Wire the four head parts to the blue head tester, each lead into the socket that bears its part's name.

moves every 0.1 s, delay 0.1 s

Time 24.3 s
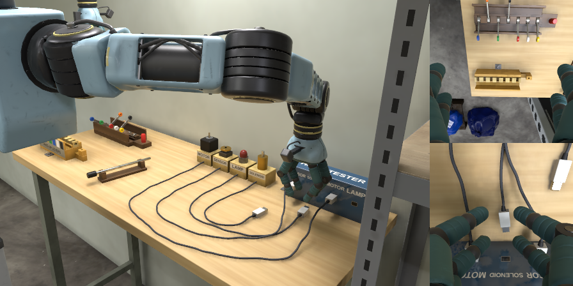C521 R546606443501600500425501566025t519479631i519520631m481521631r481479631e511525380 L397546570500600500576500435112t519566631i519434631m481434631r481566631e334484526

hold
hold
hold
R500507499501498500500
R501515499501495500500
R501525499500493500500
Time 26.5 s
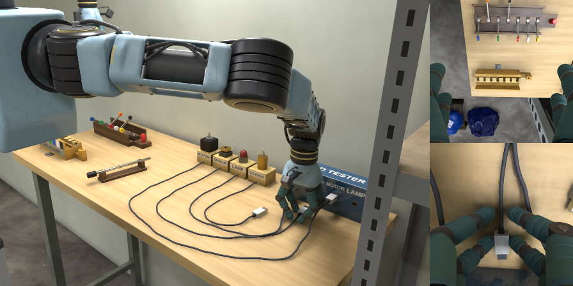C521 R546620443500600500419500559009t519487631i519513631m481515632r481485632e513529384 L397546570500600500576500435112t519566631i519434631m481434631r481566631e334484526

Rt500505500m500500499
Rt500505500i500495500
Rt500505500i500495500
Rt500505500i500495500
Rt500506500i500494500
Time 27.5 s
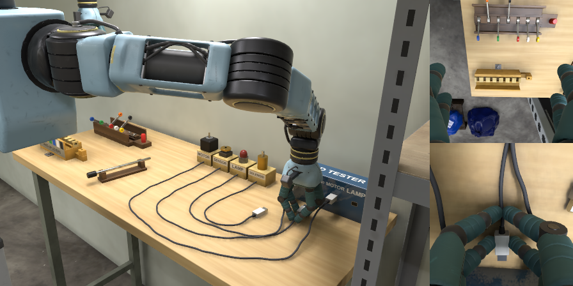C521 R546619443500600500419500559000t519494632i519508632m481514631r481487631e512529384 L397546570500600500576500435112t519566631i519434631m481434631r481566631e334484526

R500473499i500453454
R503466497t499532474
R508465493500501500500i500455455
R521473484500504500500
R534484475500507500500
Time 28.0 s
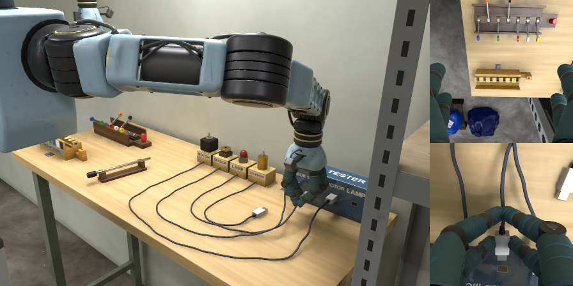C521 R549607441500600500420500560000t519497631i519506632m481514631r481488631e511526379 L397546570500600500576500435112t519566631i519434631m481434631r481566631e334484526

R541494469500508500500e501498502 Le502500500
R540501469500507500500
R533506476500505500500
R524510483
R516512490
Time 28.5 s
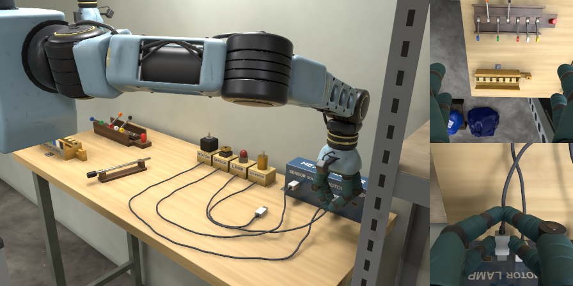C521 R564608431499600501425499566000t519497631i519506632m481514631r481488631e512526381 L397546570500600500576500435112t519566631i519434631m481434631r481566631e334484526

R510511494
R505507497
hold
hold
R499499500500500499500
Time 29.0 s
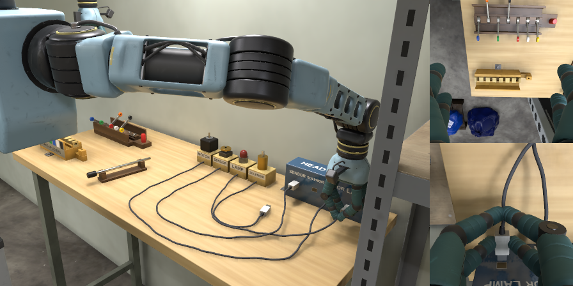C521 R567611429500600500425499566000t519497631i519506632m481514631r481488631e512527383 L397546570500600500576500435112t519566631i519434631m481434631r481566631e334484526

hold
hold
hold
hold
R502499502500500501500
R505499505499500502500
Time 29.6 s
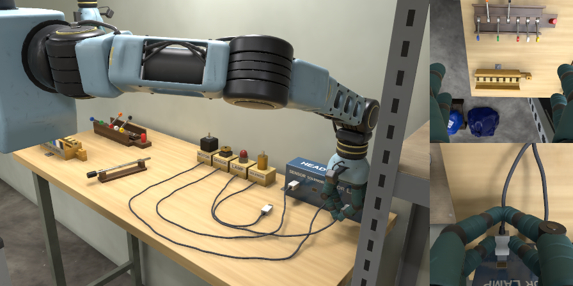C521 R567611430500600500425500566000t519497631i519506632m481514631r481488631e512527383 L397546570500600500576500435112t519566631i519434631m481434631r481566631e334484526

R506499506
R506499507
R505499507
R505499507
R506499507
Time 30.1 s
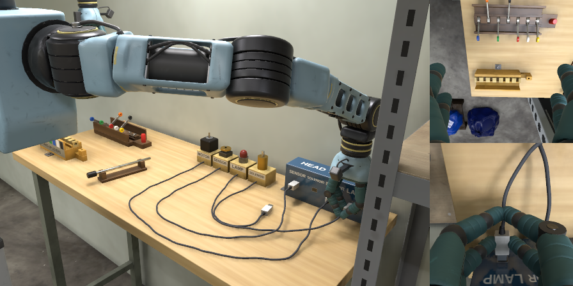C521 R569611432498600499425499566000t519497631i519506632m481514631r481488631e513528389 L397546570500600500576500435112t519566631i519434631m481434631r481566631e334484526

R507499508
R508499510r500545461
R509500510
R508499510
hold
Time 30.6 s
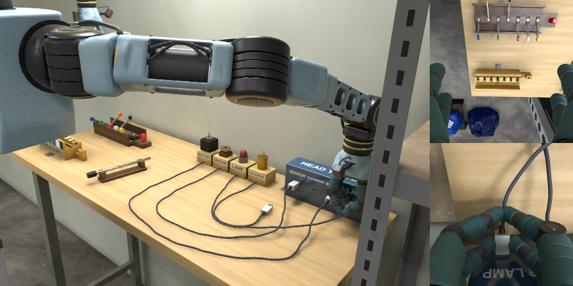C521 R571611433498600499425499566000t519497630i519506632m481514631r481488631e514530393 L397546569500600500576500435112t519566631i519434631m481434631r481566631e335484526

hold
R504500506501500499500
hold
hold
R504499506
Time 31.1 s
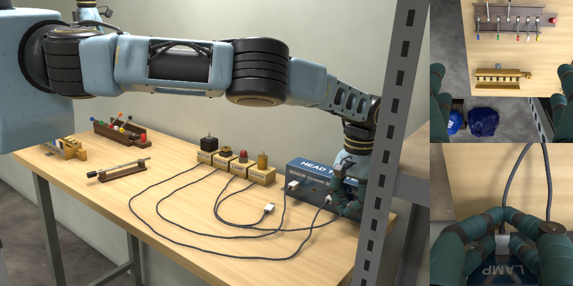C521 R571611434498600499425499566000t519497630i519506632m481514631r481488631e514530394 L397546569500600500576500435112t519566631i519434631m481434631r481566631e335484526

hold
R502499503
R499499499
R498499498
hold
R498499499
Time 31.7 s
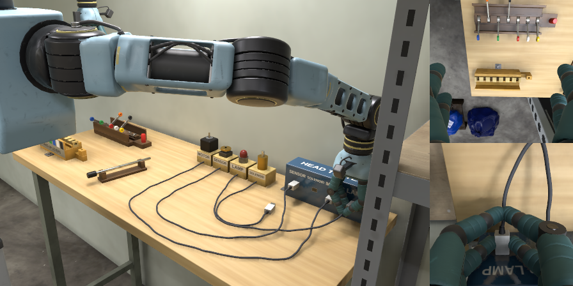C521 R571611434498600499425499566000t519497630i519506632m481514631r481488631e514529392 L397546570500600500576500435112t519566631i519434631m481434631r481566631e335484526

hold
hold
hold
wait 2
R497499498
hold
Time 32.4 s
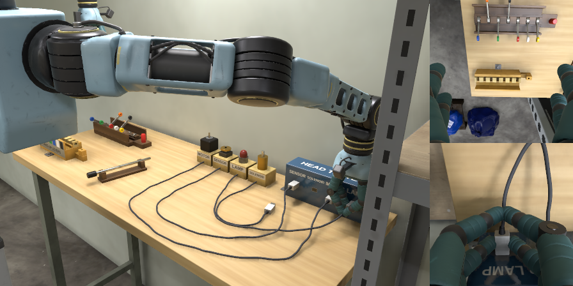C521 R571611434499600500425499566000t519497630i519506632m481514631r481488631e514529391 L397546570500600500576500435112t519566631i519434631m481434631r481566631e334484526

hold
hold
R498499498t500532475i500455456m500454462
R498499499t500523483i500463469m500462473r500538473
Rt500503495i500487490m500483491r500516491
R498498498t500486500i500510499m500503500r500495500
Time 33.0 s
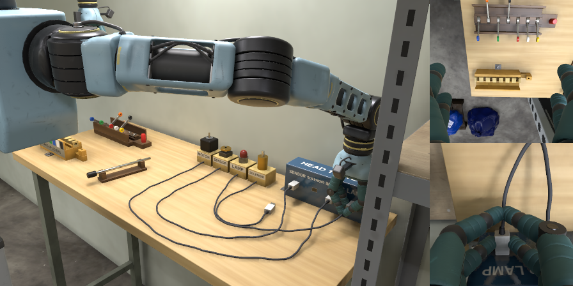C521 R571611434499600500425499566000t519495630i519506631m481514631r481487631e514529391 L397546570500600500576500435112t519566631i519434631m481434631r481566631e334484526

R497494497t500483501i500516500m500507500r500492500
R495489495t500483501i500518501m500508500r500491500
R491485495t500492501i500511501m500506500r500494500
R486483497t500499500i500503500m500502500r500498500
R473487501500501500500
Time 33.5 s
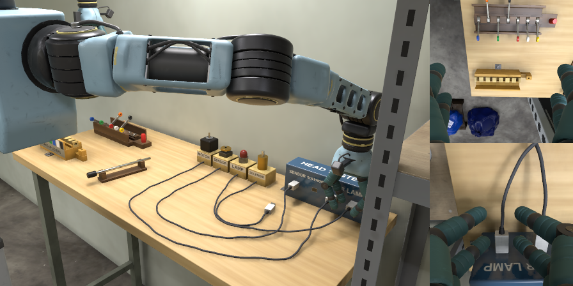C521 R569607432499600500425499566028t519478631i519522631m481522631r481478631e513527386 L397546570500600500576500435112t519566631i519434631m481434631r481566631e334484526

R460492506500502500500m500499500
R448497509500503500500i500499500
R441499511500504500500
R437500512501504500500
R435500513501504500500
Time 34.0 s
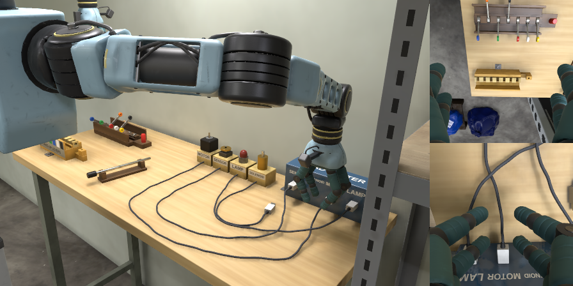C521 R550605436500600499428500569026t519479631i519521631m481521631r481479631e510526375 L397546570500600500576500435112t519566631i519434631m481434631r481566631e334484526

R434500514501504500500
R435500513500504501500
R442501511500503501500
R450501509500503501500e499498499 Le501500500
R462500507
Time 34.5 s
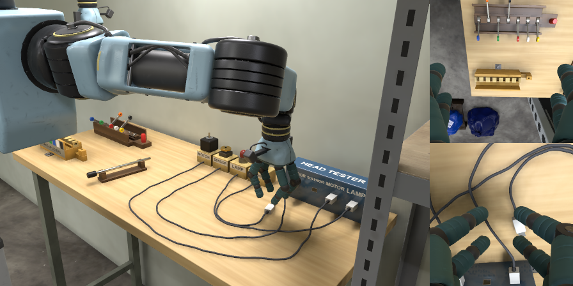C521 R526606440501600500431501573026t519479631i519521631m481521631r481479631e508527370 L397546570500600500576500435112t519566631i519434631m481434631r481566631e335484526

R471500505
R482500503500501501500
hold
hold
hold
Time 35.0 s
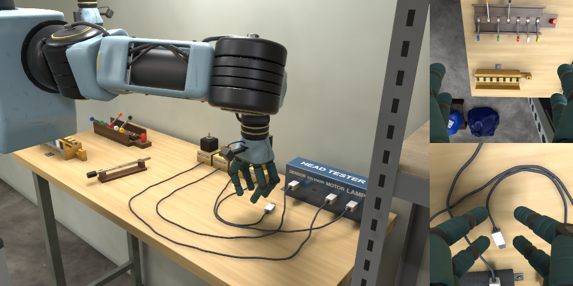C521 R519606442500600500433500574026t519479631i519521631m481521631r481479631e508526370 L397546570500600500576500435112t519566631i519434631m481434631r481566631e335484526

hold
hold
hold
R500500500
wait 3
R504500501500496500500
R508501503500492500500
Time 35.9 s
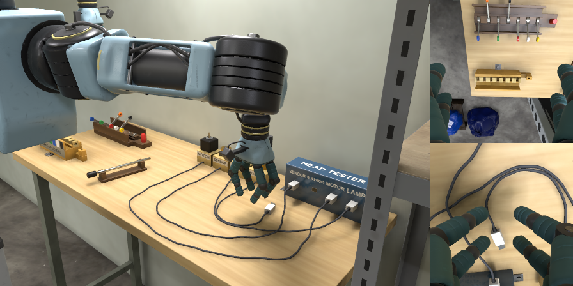C521 R519606442500600500432500573026t519479631i519521631m481521631r481479631e508526371 L397546570500600500576500435112t519566631i519434631m481434631r481566631e335484526

R514502505500486500500
R518504507500482499500
R519507507501479499500
R518511507501480499500
R513520505500486500500
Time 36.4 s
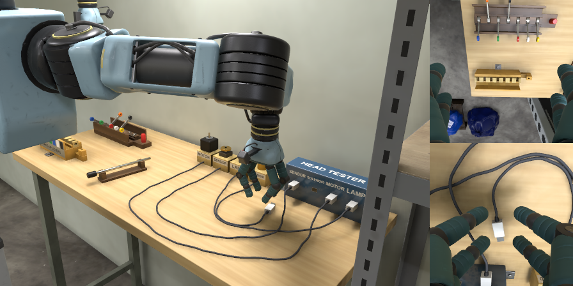C521 R526608445500600500417500555026t519479631i519521631m481521631r481479631e510526375 L397546570500600500576500435112t519566631i519434631m481434631r481566631e335484526

R507527503500492500500
R502529500
R500526499
R499519499
R499514499
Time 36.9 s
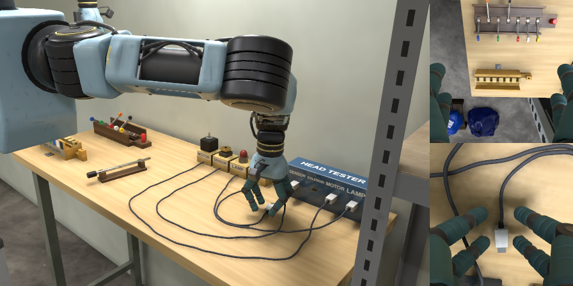C521 R528619446499600500413500549026t519479631i519521631m481521631r481479631e512528380 L397546570500600500576500435112t519566631i519434631m481434631r481566631e334484526

hold
hold
hold
Rt500503500i500495499m500495499r500505499
Rt500507498i500488497m500488497r500512497
Rt500511496i500482494m500483494r500517494
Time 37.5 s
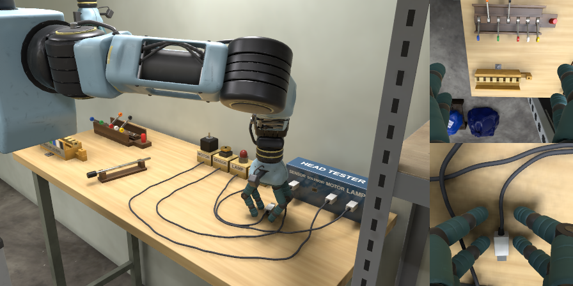C521 R528621446500600500413500549022t519480631i519519631m481519630r481481630e512528381 L397546570500600500576500435112t519566631i519434631m481434631r481566631e335484526

Rt500498501i500504501m500504501r500496501
Rt500499502i500502503m500504502r500496502
Rt500499503i500502504
R500499500t500503501i500498501m500502501r500498501
Rt500504500i500495500
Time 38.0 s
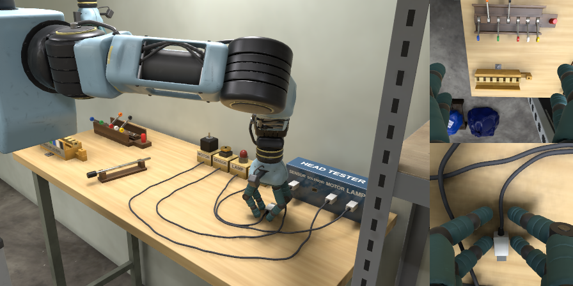C521 R528620446500600500413500549013t519485631i519513631m481518631r481482631e512528381 L397546570500600500576500435112t519566631i519434631m481434631r481566631e335484526

Rt500505500i500494500
Rt500505500
Rt500505500i500495500
R499500499t500505500i500495500
R499500499t500506500i500494500
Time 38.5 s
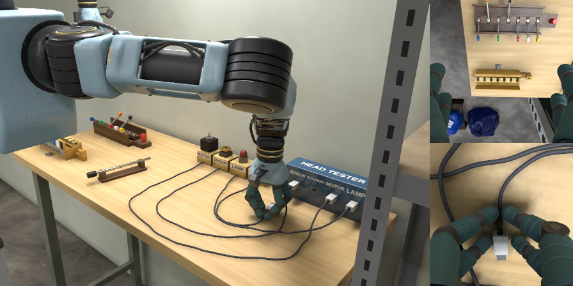C521 R528620446500600500413500550001t519491631i519508632m481519631r481481631e512528381 L397546570500600500576500435112t519566631i519434631m481434631r481566631e335484526

Rt500506499i500493499
Rt500506498i500492497m500494499r500506499
Rt500520489i500472483m500473488r500527488
Rt500531479i500458465m500458473r500542473
Rt499536472i500452453m500456464r500544464
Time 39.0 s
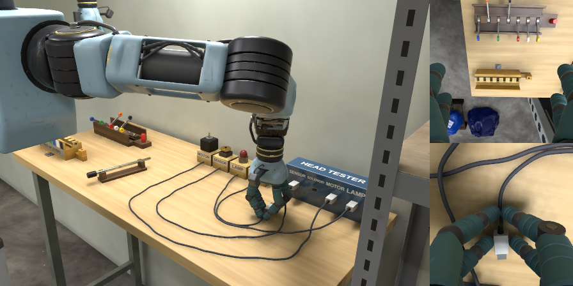C521 R528620446500600500413500550000t519492632i519507633m481514630r481486630e512528381 L397546570500600500576500435112t519566631i519434631m481434631r481566631e335484526

hold
R500497499t500533475i500455455
R500491499
R499483499
R499477499
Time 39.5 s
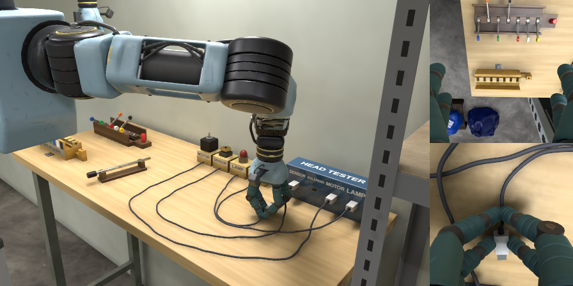C521 R528619446500600500413500549000t519495630i519505632m481513630r481487630e511528380 L397546570500600500576500435112t519566631i519434631m481434631r481566631e335484526

R501470499
R505465500500501500500
R517470501500506500500
R532479502500512500500
R542491503500516500500
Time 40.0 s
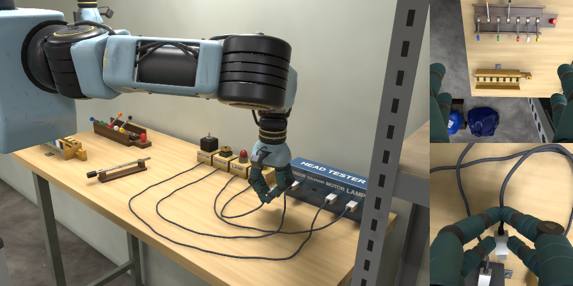C521 R531608446500600500415500552000t519495630i519505632m481513630r481487630e511526377 L397546570500600500576500435112t519566631i519434631m481434631r481566631e335484526

R544499502500516500500
R537506500500512499500
R526510497500507499500
R517511496
R510511496
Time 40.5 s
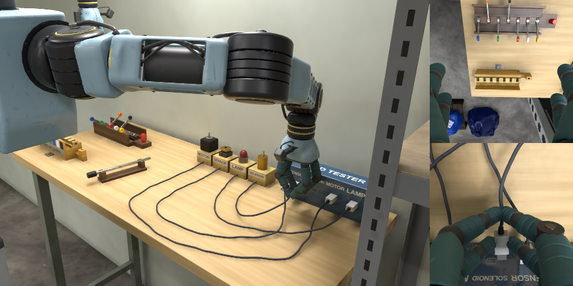C521 R546608447499600500425500566000t519495630i519505632m481513630r481487630e512526383 L397546570500600500576500435112t519566631i519434631m481434631r481566631e334484526

R505507497
R502504498
hold
hold
hold
